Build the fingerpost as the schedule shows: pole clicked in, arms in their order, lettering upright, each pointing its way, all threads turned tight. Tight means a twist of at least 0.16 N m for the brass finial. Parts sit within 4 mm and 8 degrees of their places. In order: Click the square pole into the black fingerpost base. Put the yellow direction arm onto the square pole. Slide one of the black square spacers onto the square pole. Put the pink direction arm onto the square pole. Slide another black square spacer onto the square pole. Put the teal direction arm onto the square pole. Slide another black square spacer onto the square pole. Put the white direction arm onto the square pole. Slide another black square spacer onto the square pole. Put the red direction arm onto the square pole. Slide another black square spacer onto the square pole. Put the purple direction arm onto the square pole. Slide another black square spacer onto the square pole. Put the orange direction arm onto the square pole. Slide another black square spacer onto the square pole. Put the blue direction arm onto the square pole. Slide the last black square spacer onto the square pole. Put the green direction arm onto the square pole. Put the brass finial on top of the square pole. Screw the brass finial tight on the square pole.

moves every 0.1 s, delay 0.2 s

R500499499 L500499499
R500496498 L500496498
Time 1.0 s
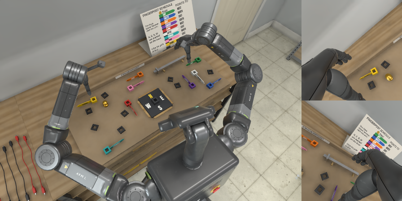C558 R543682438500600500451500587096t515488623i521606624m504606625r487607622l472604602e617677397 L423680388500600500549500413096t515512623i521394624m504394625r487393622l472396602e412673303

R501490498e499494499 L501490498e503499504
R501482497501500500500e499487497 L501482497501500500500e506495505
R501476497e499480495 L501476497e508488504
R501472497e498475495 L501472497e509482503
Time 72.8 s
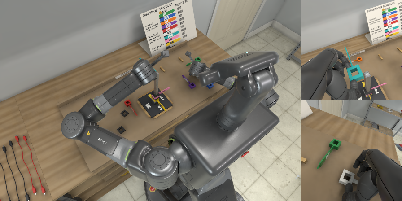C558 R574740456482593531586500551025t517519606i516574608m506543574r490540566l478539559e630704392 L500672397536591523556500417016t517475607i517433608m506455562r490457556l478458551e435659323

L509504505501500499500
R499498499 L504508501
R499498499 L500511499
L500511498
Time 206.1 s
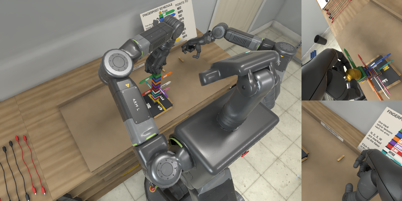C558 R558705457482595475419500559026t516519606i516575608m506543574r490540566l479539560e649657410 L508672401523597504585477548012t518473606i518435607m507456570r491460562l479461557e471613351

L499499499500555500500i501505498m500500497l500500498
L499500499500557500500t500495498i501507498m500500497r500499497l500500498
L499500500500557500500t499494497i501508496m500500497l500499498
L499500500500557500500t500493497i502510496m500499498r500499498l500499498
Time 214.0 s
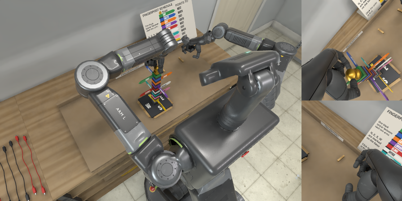C558 R558705457482595475419500559026t516519606i516575608m506543574r490540566l479539560e649657410 L507672401502597476535477409012t518473606i517435608m507456564r490459557l479460552e455613339

L501499500500558500500r500499499
L501499499500558499500
L501500499500558499500
L501500499500557500500e501524509
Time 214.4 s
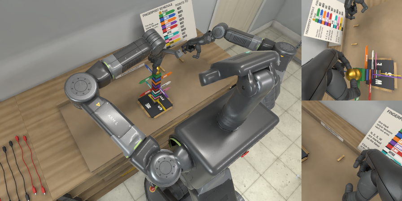C558 R558705457482595475419500559026t516519606i516575608m506543574r490540566l479539560e649657409 L506672401484597483458477412013t518473606i517435608m507455563r490458556l478459551e446622335

L501499499500558500500
L501499498500557500500
Re500501500 L501500498500558500500e516510518
L501500498500558500500e521502520
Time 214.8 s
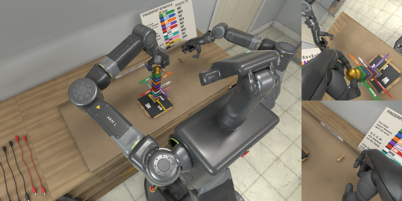C558 R558705457482595475419500559026t516519606i516575608m506543574r490540566l479539560e649657409 L506672402477597500407478469013t518473606i517435608m507455563r490458556l478459551e446632338

L500499497500558501500
L500499497499555501500
Re501500500 L500500497499548501500e523495517
L500499498499535500500e516487509
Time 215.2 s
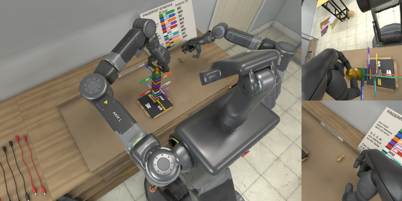C558 R558705457482595475419500559026t516519606i516575608m506543574r490540566l479539560e649656409 L507672403484597518414477545012t518472606i517435608m507455563r490458556l478459551e453635345

L499499498500517501500
hold
hold
hold
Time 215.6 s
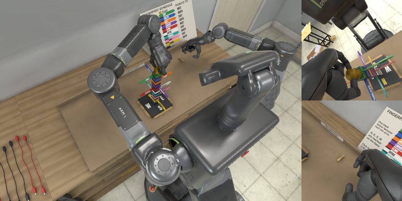C558 R558705457482595475419500559026t516519606i516575608m506543574r490540566l479539560e649656410 L508672403492597522438478575012t519472606i517435608m507455563r490458556l478459551e459633350

L500498498t499495498i501506498
Lt500501500i500501500
Li500499500
L500498498500498500500t500502500i500499500
L500498499500485500500t500502500i500498500
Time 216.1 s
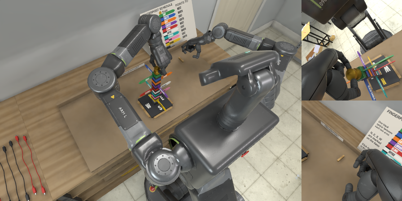C558 R558705458482595475419500559026t516519606i516575608m506543574r490540566l479539560e649656410 L507672402491597522438477575014t519473607i517434608m507455563r490458556l478459551e459632350

L499499499500469500500t500503499i500498499
L499500499500455500500t498506500i499494499m500501504r500500503l500500502e482495485
L499499499500447500500t498504500m500501506r500501504l500501503
L499498499500443499500i499497500r500503504l501502506
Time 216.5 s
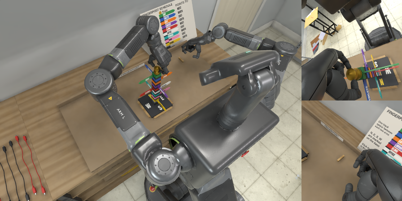C558 R558705458482595475419500559026t516519606i516575608m506543574r490540566l479539560e649656410 L507672403485597518419477555018t519476606i517431608m507455563r490458556l478459551e457632348

L499499499501442499500m500500506r500501505e482486479
L499499499501443500500m500500506l500500503
L499499499500443500500r500500504l500500502e493474483
L499499499500443499500r500500502l500500502
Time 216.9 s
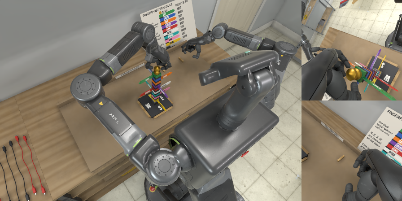C558 R558705457482595475419500559026t516519606i516575608m506543574r490540566l479539560e649656410 L506672402476597502405477480023t517480606i516427608m507456570r490460562l479461557e448628340

L499499498501443499500r500500502
L499499498501443500500e511466493
L499499498500443500500r500500501
L499499498500442500500
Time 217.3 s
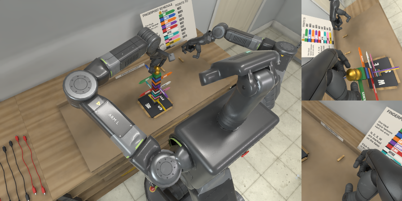C558 R558705458482595475419500559026t516519606i516575608m506543574r490540566l479539560e649656410 L506672402482597485448477418023t517480606i517427608m507456574r490460565l478461559e447617333

L499499498500442500500e527471507
L499498498501442500500
L499498498501442500500e533478512
L500499497500442500500
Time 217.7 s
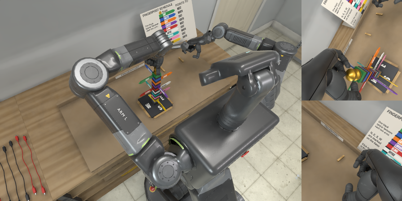C558 R558705458482595475419500559026t516519606i516575608m506543574r490540566l479539560e649656410 L507672401499597476524477406023t517480606i517427608m507456574r490460566l478461559e455605334

L500499498500443500500
L500499498500443500500e531494516
L500499498500442500500e522507519
L501499498500442500500e507527524
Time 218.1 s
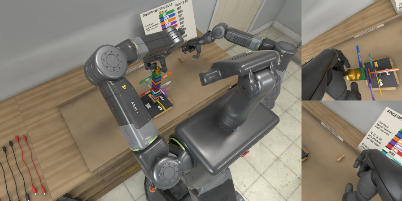C558 R558705457482595475419500559026t516519606i516575608m506543574r490540566l479539560e649656410 L507672401517597483585477452023t517480606i517427608m507456574r490460566l478461559e467598339

L501500498500444500500e496543526
L500500498500449500500e495542522
L499501498499458500500
L500500498500475499500
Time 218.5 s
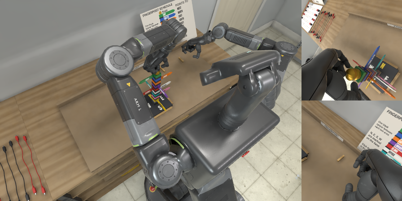C558 R558705458482595475419500559026t516519606i516575608m506543574r490540566l479539560e649656410 L508672401523597500593477528023t517480606i517427608m507456574r490460566l478461559e471607347

hold
L500499498500499500500
hold
L500499499500500500500
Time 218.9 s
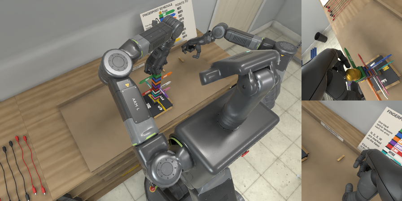C558 R558705458482595475419500559026t516519606i516575608m506543574r490540566l479539560e649656410 L508672401523597507581477555023t517480606i517427608m507456574r490460566l478461559e471613351

hold
hold
Lt501495500i501505500
hold
L499499498t500495500i500505500
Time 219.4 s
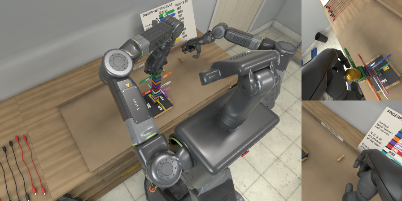C558 R558705458482595475419500559026t516519606i516575608m506543574r490540566l479539560e649656410 L508672402523597507581477555023t517480606i517427608m507456574r490460566l478461559e471613351

Li500505500
Li501505500
Lt499501499i500502499
Lt500497498i501505497m500500498r500500498l500500499
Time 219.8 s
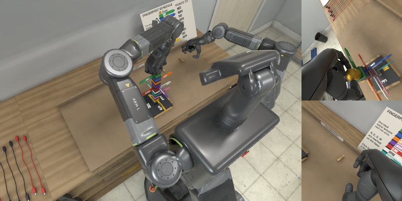C558 R558705458482595475419500559026t516519606i516575608m506543574r490540566l479539560e649656410 L508672401523597507581477555015t517475607i517433608m507456574r490460566l478461559e471613351

Lt501491497i502508496m500500497r500500497l501500497
L500499499500509500500t501490497i502509496m500500497
L500499498500524500500t501489497i502511496m500500497r500500497
L499499499501538500500i501512496m500500497r500500497l501500498e496490493
L499499499501549500500m500500497l500500498e493486489
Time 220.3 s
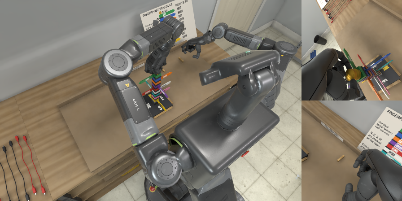C558 R558705458482595475419500559026t516519606i516575608m506543574r490540566l479539560e649656410 L508672401523597505585477548013t517473606i518435607m507456571r490460563l479461557e471613351

L499499499500556500500t501489496m500500497r500500497l500500498
L499499499500557500500m500500497l500500498e482498487
L499500499500557500500
L499500499500557500500i502512495m500500497r500499498l500499498
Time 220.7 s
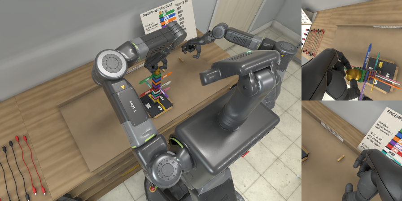C558 R558705457482595475419500559026t516519606i516575608m506543574r490540566l479539560e649656410 L508672401521597489596477481012t518473606i517435608m507456567r490460560l479461554e467610347

L500500499500557500500
L500500500500558500500
L500500500501558500500m500499499r499499499l500499499
L500500499501557500500
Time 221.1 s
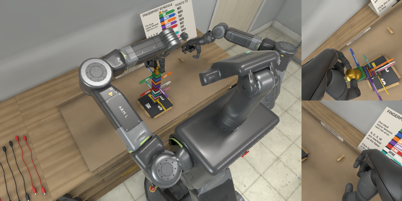C558 R558705457482595475419500559026t516519606i516575608m506543574r490540566l479539560e649656410 L507672401506597477553477418012t518473606i517435608m507456564r490459558l479460552e457612341

L500500499500557500500
L500500499500558500500r500499499l500499499e485524494
L500500499500558499500
L500500499500558499500
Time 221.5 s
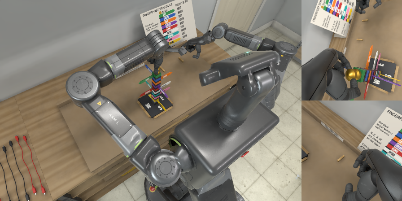C558 R558705457482595475419500559026t516519606i516575608m506543574r490540566l479539560e649656410 L507672401488597480477477405012t518473606i517435608m507455563r490458557l478459551e447621336

L501500499500557500500
L501500499500557500500e508520514
Re499504500 L501500499500558500500
L501500498500558500500e516508519
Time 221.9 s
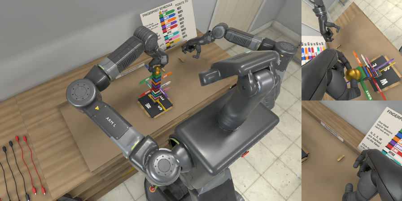C558 R558705457482595475419500559026t516519606i516575608m506543574r490540566l479539560e649656410 L507672402477597495416478451012t518473606i517435608m507455563r490458556l478458551e445631337

L501500498500558500500
L500500498499558501500e524501522
L500500498499554501500
Re500502500 L500500498499548501500e523494517
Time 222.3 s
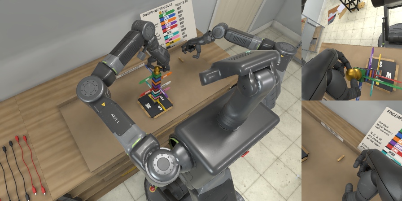C558 R558705457482595475419500559026t516519606i516575608m506543574r490540566l479539560e649657409 L507672402481597514406478527012t519473606i517435608m507455563r490458556l478458551e450636343

L500500498500534501500e516488510
Re500499500 L500499498500517501500
hold
hold
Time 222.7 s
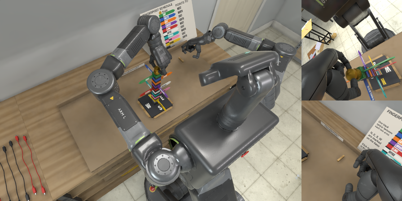C558 R558706457482595475419500559026t516519606i516575608m506543574r490540566l479539560e649658409 L507672402492597523437477574012t519473606i517435608m507455563r490458556l478458551e458634349

hold
Lt499492497i502509496
L500498499t500497499i501503499
Lt500501500i500499500
L500498499500498500500t500502500
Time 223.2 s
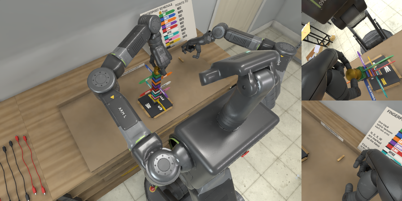C558 R558705457482595475419500559026t516519606i516575608m506543574r490540566l479539560e649657409 L507672402492597522438477575013t519473606i518435608m507455563r490458556l478458551e459633350

L500499499500485500500t499502500i499499500
L499499499499469500500t499503500i499498500
L499499499499454499500t499506500i499494499m500500502r500501501l500501501
L499499499500447499500t498505500i499493499m500501505r500503503l501503503e478493480
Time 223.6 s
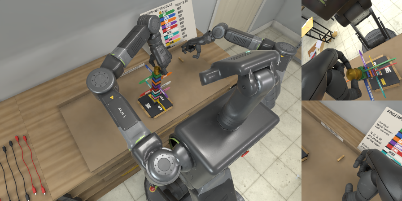C558 R558705458482595475419500559026t516519606i516575608m506543574r490540566l479539560e649657409 L508672403489597521428478566016t519475607i517433608m507455563r490458556l478458551e458633349

L498499498500443499500i500496500m500500506r500502506l501502505
L498499498500443499500t499500500i500499500m500500506l501501503
L499499498501443498500m500500506l500499504e483483477
L499499499501443499500r500500502l500501504
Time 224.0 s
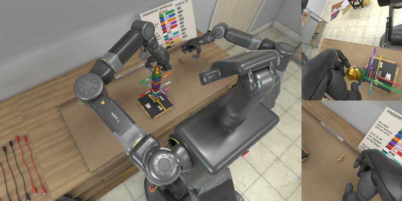C558 R558705457482595475419500559026t516519606i516575608m506543574r490540566l479539560e649657409 L507672402479597507402478500024t517480607i517426608m507456568r490460560l478460554e450631342

L499499498501444499500m500501503r500500502
L499499498501445499500r500500502e502469488
L499498498501445499500r500500502l501500501
L499498498501445499500r500500502
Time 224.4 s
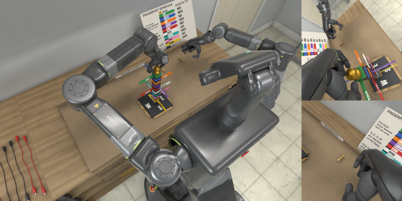C558 R558705457482595475419500559026t516519606i516575608m506543574r490540566l479539560e649657409 L506672402481598491431480430023t517479607i517427608m507456574r490460563l478461559e445622334

L500499498501444499500e521469503
L500499498501443500500
L500499498501442500500
L500499497501442500500e534478515
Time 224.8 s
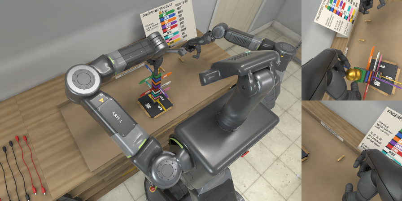C558 R558706457482595475419500559026t516519606i516575608m506543574r490540566l479539560e649657409 L506672401493598481500481402023t517479607i517427608m507457574r490460565l479461559e450610332

L499499497501443501500
L499499498500442501500
L500499498500442501500e536494520
L501499498500442501500e528506522
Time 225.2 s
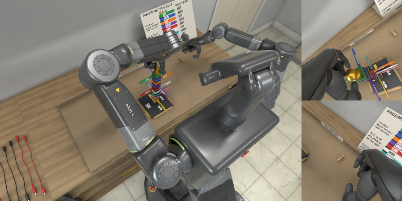C558 R558705458482595475419500559026t516519606i516575608m506543574r490540566l479539560e649657409 L507672401508598483572482432023t517479607i517427608m507457574r490460566l479461559e463600337

L501499498500442501500e514526526
L501500498500443500500e502544528
L500500498500449500500e502537522
L500500498499456500500
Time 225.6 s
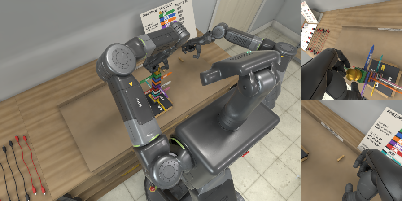C558 R558705457482595475419500559026t516519606i516575608m506543574r490540566l479539560e649657409 L508672401517598495598483506023t517479607i517427608m507457574r490460566l479461559e473603346

L501500498499472501500
L501500498500488500500
L500499498500497500500
L499499499
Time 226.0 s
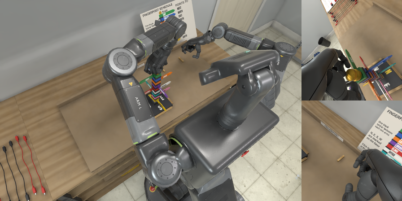C558 R558705458482595475419500559026t516519606i516575608m506543574r490540566l479539560e649657409 L508672401517599503582484555023t517479607i517427608m507457574r490460566l479461559e474613352

hold
hold
Lt500495500i500504500
L500499498i500505500
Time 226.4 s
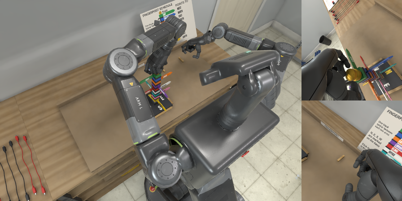C558 R558705457482595475419500559026t516519606i516575608m506543574r490540566l479539560e649657409 L508672401517599503582484556023t517479607i517427608m507457574r490460566l479461559e474614353

Li501505500
Lt500498500i501505500
Li501505500
Lt500498500i500505500
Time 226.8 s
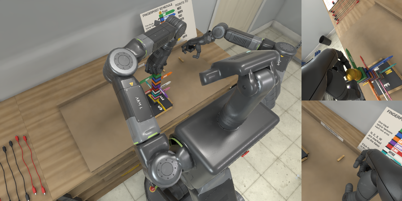C558 R558705458482595475419500559026t516519606i516575608m506543574r490540566l479539560e649657409 L508672401517599503582484556016t517475607i517432608m507457574r490460566l479461559e474614353

Lt500497498i500505498
Lt501488495i502512494m500500497r500499498l500500498
Lt502481491i504518489r500500497
Lm500500497l501500497
Lt502480491i503520489m500500497r500500497
